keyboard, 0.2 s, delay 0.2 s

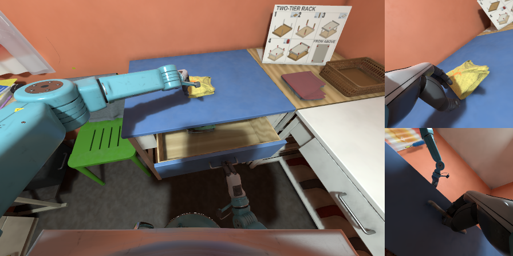R 139 593 221, -18 34 92, -6 -94 34, 0, tips 16 42 123, 21 49 124, 5 44 123. L -24 432 528, 21 95 22, 3 22 -98, 40, tips 15 -19 125, 21 -74 125, 4 -74 125. Base. Head 0 55. Camera 1289, 0 82 57, 100 0 0

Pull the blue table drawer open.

R> d4 s23
